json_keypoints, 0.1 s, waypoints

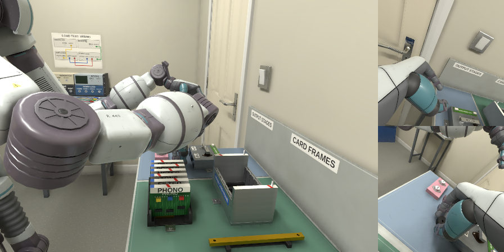R 627 58 21, -1 0 -100, -18 98 0, 18, tips 21 37 153, 34 73 154, 8 78 154. L 719 304 188, 21 -79 -57, -97 -26 1, 15, tips 21 -33 153, 23 -83 155, 8 -54 93. Base. Camera 531 -760 407, 14 95 -28, 99 -14 4
{"right": {"points": [628.6, 58.3, 140.6, 630.6, 39.5, 20.6, 623.9, 76.9, 20.6], "thumb": [21.4, 37.0, 153.2], "index": [33.6, 73.1, 154.0], "middle": [8.4, 77.7, 154.2]}, "left": {"points": [693.8, 399.1, 256.6, 701.9, 299.4, 187.9, 735.9, 308.6, 187.6], "thumb": [21.1, -33.1, 153.4], "index": [22.8, -82.7, 154.7], "middle": [8.4, -54.5, 92.9]}, "base": [0.0, 0.0, 0.000]}

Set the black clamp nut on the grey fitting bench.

{"right": {"points": [629.1, 58.4, 139.3, 630.1, 47.1, 19.3, 626.0, 69.6, 19.3], "thumb": [21.4, 46.5, 151.1], "index": [33.2, 71.0, 153.3], "middle": [8.8, 70.2, 151.7]}, "left": {"points": [693.5, 399.1, 256.3, 701.9, 299.5, 187.7, 736.1, 308.8, 187.5], "thumb": [21.3, -32.8, 153.5], "index": [22.5, -83.2, 154.8], "middle": [8.3, -54.5, 93.2]}, "base": [0.2, -0.1, 0.000]}
